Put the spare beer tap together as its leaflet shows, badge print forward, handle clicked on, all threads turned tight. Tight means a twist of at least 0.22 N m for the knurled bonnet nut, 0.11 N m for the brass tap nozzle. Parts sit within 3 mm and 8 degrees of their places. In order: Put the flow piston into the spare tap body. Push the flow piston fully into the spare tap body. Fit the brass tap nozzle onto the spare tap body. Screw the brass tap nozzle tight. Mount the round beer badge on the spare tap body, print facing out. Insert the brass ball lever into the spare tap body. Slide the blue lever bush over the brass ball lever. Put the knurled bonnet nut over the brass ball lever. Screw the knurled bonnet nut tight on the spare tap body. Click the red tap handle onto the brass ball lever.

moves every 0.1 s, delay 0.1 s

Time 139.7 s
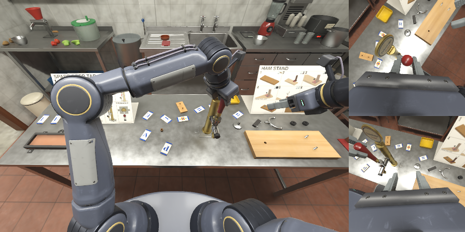C549 R595585334476579557592500539050e589543225 L553590343543587525550501413028e455550302 E500549

L498506498
L498508499
L499511499
L499514499
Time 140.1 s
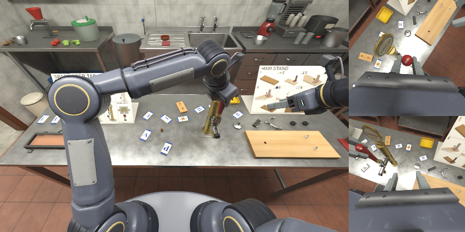C549 R595585334476578557592500539050e589543225 L554591343544586526550501413028e455550302 E500549

L499516499
L499519500
L499520499
hold
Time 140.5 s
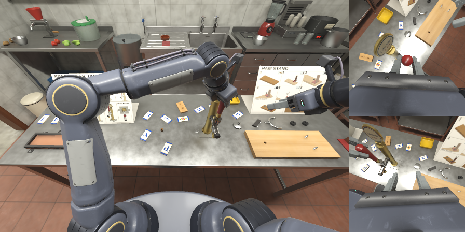C549 R595585334476578557592500539050e589543226 L554591344545585527550501413028e454550302 E500549

hold
L499517499
L499513499498500502500
L499508499
L499504499499500501500
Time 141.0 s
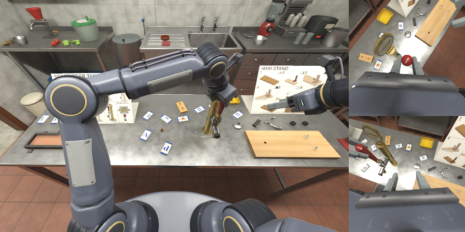C549 R595585334476579557592500539050e589543225 L553591343545585527550501413028e454550301 E500549

L499500499500500500500e499502503
L499497498
L499496498
hold
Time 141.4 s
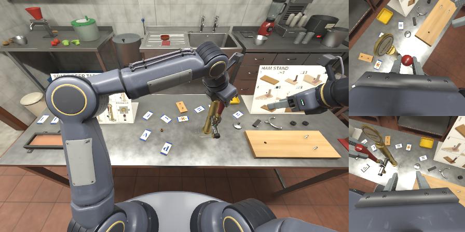C549 R595585334476579557592500539050e589543225 L553591343545585527550501413028e453550301 E500549

hold
hold
hold
L499499499
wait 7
L499499499500500500522
hold
hold
hold
hold
hold
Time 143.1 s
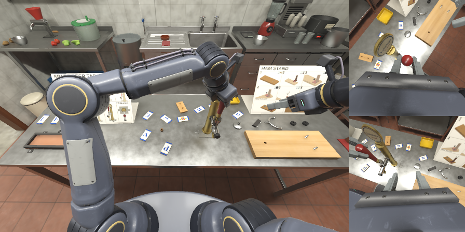C549 R595585334476579557592500539050e589543225 L553591343545585527550501413028e453550302 E500549

hold
hold
hold
hold
L496494497
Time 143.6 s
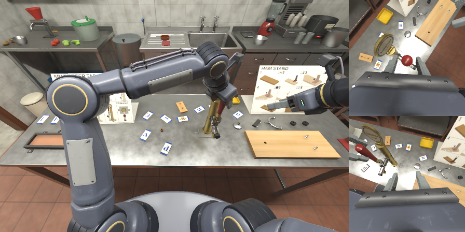C549 R595585334476579557592500539050e589543225 L554591343545585527550501413050e453550302 E500549

L493487495501500499500
L489479492
L485476491
L478477492500498500500
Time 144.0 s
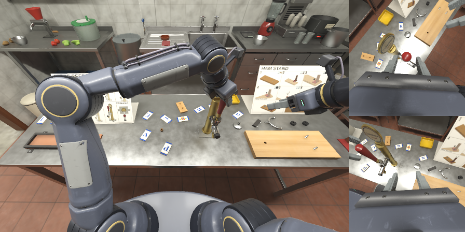C549 R595585334476579557592500539050e589543225 L551585341546584528550501413050e451549299 E500549

L469481492500496500500
L458489493501493499500
L449496494501491499500
L443501496501489499500
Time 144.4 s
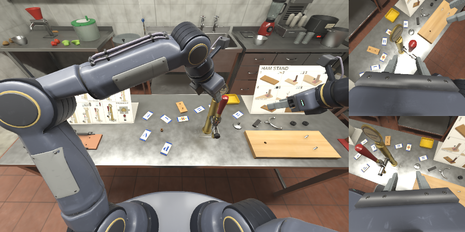C549 R595585334476579557592500539050e589543225 L536579338544584532556502417050e441544291 E500549

L440503497501488499500e463491454
L441503496501487499500
L440503496501487499500
L440504496501488499500
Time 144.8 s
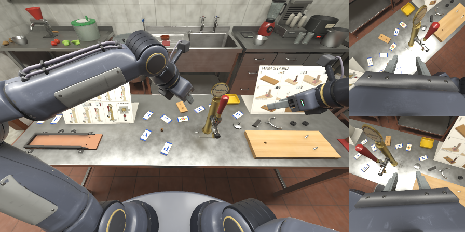C549 R595585334476579557592500539050e589543225 L511580337539582541571502429050e426540271 E500549

L440504496500488500500
L440504496500487500500
L440503496501487499500
L439503496501488499500
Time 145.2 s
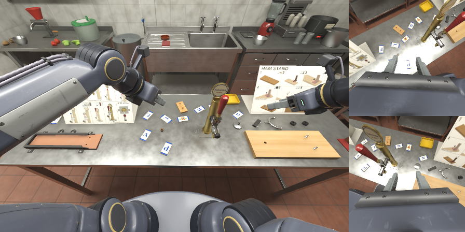C549 R595585334476579557592500539050e589543225 L486582336532581548582501443050e428537242 E500549

L439504496501488499500
L440505497501487499500
L440504497501487499500
L442504496501488500500
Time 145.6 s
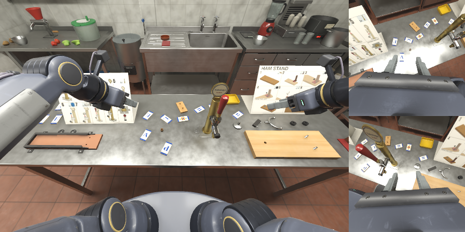C549 R595585334476579557592500539050e589543225 L460583335524580555591500459050e435538226 E500549

L447503496501489500500
L459502497501491500500
L473502499500494500500
L486501499500497500500
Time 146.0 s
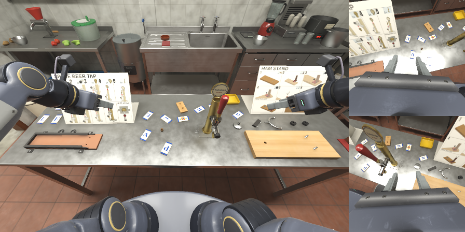C549 R595585334476579557592500539050e589543225 L441585333517579560596500473050e438539221 E500549

hold
hold
hold
L500500500
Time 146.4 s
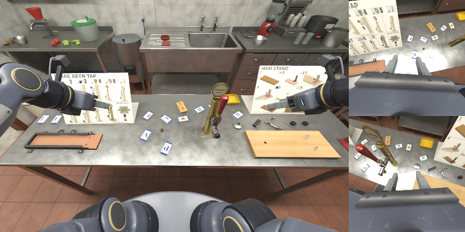C549 R595585334476579557592500539050e589543225 L438585333516579560597500474050e439539220 E500549

hold
L501501501
hold
hold
hold
